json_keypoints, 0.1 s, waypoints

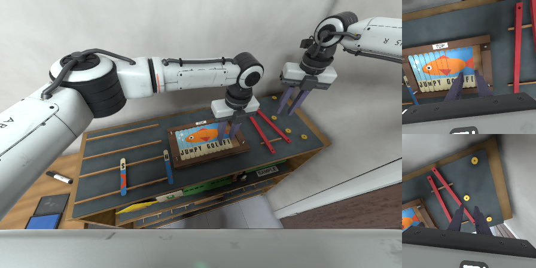R 538 -309 88, 0 -1 -100, -22 -98 1, 30. L 455 -90 36, -1 4 -100, 27 -96 -5, 34. Base. Head 0 54. Camera 143 0 488, 58 0 -81, 0 -100 0
{"right": {"points": [537.9, -308.3, 207.8, 543.1, -284.7, 87.7, 532.4, -333.3, 88.0]}, "left": {"points": [456.2, -95.2, 156.0, 462.1, -115.7, 34.9, 447.4, -64.0, 37.4]}, "base": [0.0, 0.0, 0.000], "head": [-0.001, 0.947]}

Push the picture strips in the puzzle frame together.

{"right": {"points": [538.1, -308.4, 207.7, 543.2, -284.8, 87.5, 532.5, -333.4, 87.9]}, "left": {"points": [454.2, -88.4, 155.0, 460.0, -108.5, 33.8, 445.3, -56.8, 36.5]}, "base": [0.0, -0.1, -0.001], "head": [-0.003, 0.946]}
